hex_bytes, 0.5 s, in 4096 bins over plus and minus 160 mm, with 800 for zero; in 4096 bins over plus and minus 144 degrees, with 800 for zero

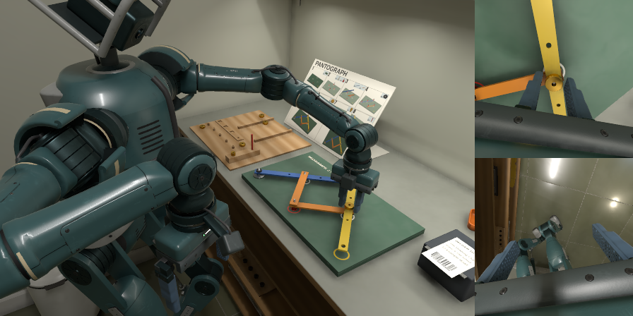R -73 446 376, -1 100 0, -58 0 -82, 110. L 291 615 754, 0 100 0, 74 0 -67, 34. Base. Camera 676, -2 52 86, 100 3 0

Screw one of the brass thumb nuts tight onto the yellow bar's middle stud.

800800800800800800000800800800800801639FFF800800800
